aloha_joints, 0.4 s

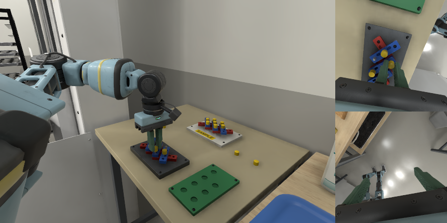R joints 11 126 38 100 -52 99 -150, 415 -379 296, 0 0 -100, 0 -100 0, 110. L joints 89 114 -64 125 99 -84 -41, 275 524 63, 0 0 -100, -81 -58 0, 15. Torso joints 407. Base. Camera 317 -4 388, 0 93 -36, 100 -1 -2
[1.548, 1.990, -1.123, 2.190, 1.729, -1.460, -0.715, 0.14, 0.191, 2.206, 0.661, 1.741, -0.909, 1.733, -2.616, 1.00, 0.407, 0.000, 0.000, 0.000]

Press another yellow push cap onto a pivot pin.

[1.531, 1.985, -1.160, 2.190, 1.702, -1.413, -0.714, 0.00, 0.188, 2.209, 0.662, 1.739, -0.907, 1.732, -2.615, 1.00, 0.406, 0.000, 0.000, 0.000]
